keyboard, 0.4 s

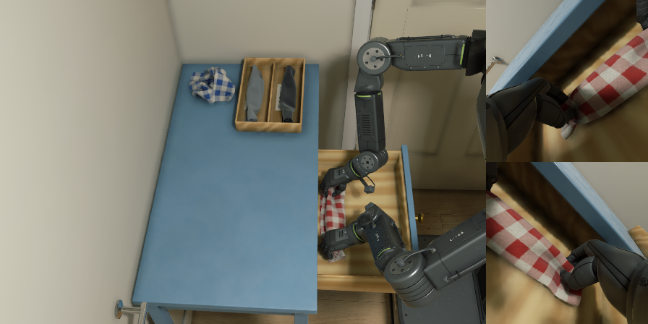R 165 1472 976, -5 100 1, -100 -5 8, 0, tips 14 38 101, 18 51 104, 3 51 104, -11 49 102, -23 50 92. L 149 1471 788, -5 100 0, 100 5 -8, 3, tips 14 -34 102, 18 -50 105, 4 -50 105, -11 -47 102, -23 -48 92. Base. Camera 2154, -6 79 60, 100 8 0

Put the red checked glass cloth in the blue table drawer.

R> r1 w1 l1 z10 thumb -1 -19 6 index 0 8 3 middle 0 4 2 ring 0 4 0 little 0 5 0 L> r1 w1 l1 z14 thumb -1 18 5 index 0 -10 3 middle 0 -6 2 ring 0 -6 1 little 0 -6 0
